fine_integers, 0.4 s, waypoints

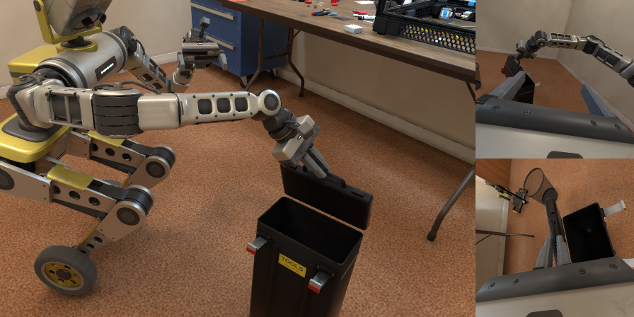R 701 -198 640, 69 -1 -72, -44 -80 -41, 10. L 362 92 763, 34 -94 -7, -94 -34 4, 110. Camera 604 -878 1119, -12 82 -56, 99 15 1
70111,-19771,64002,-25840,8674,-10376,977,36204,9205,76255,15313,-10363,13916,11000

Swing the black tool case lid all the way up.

71699,-16509,64211,-26541,8403,-10414,700,36203,9224,76292,15303,-10364,13918,11000
